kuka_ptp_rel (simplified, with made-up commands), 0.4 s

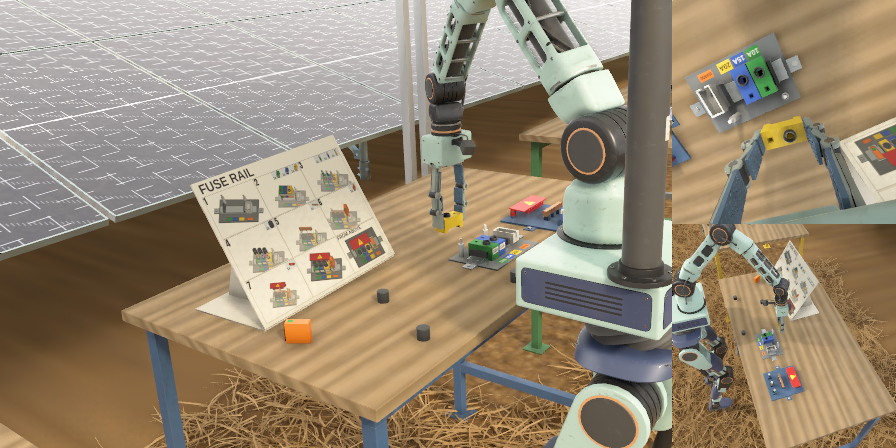R joints 14 34 -13 106 12 41 -26, 468 -200 937, 0 0 -100, 14 99 0, 57. Torso joints 406. Base. Camera -459 1144 1491, 65 -69 -32, -74 -66 -8

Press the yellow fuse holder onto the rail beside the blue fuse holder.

PTP_REL {A1 8.19, A2 -2.88, A3 6.07, A4 3.19, A5 -5.22, A6 -1.24, A7 -30.49}
GRIP(47.5)
SET_torso({t1 -1.0})
